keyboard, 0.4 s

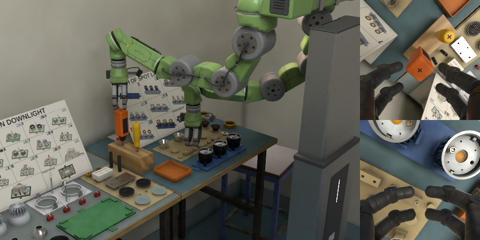R 58 931 1929, 1 100 0, -20 0 -98, 13, tips 18 -14 131, 18 15 131, -18 14 131, -18 -14 131. L -232 738 1898, 0 100 0, 6 0 -100, 52, tips 18 34 147, 18 -34 147, -18 -34 146, -18 34 147. Base. Camera 995, 0 39 92, 100 0 0

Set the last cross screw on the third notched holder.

R> a9 f23 w8 L> d1
